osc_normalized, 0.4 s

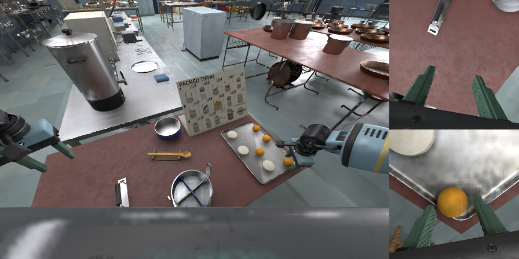R 417 -450 32, 6 -17 -98, 99 -9 7, 56. L 310 399 246, 0 0 -100, -63 77 0, 56. Base. Head 0 49. Camera 131 0 588, 66 0 -75, 0 -100 0

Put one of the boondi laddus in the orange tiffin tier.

[-0.001, -0.002, 0.000, 0.000, 0.000, 0.000, 0.10, 0.000, 0.000, 0.000, 0.000, 0.000, 0.000, -0.01, 0.000, 0.000, 0.000, 0.000, 0.000]
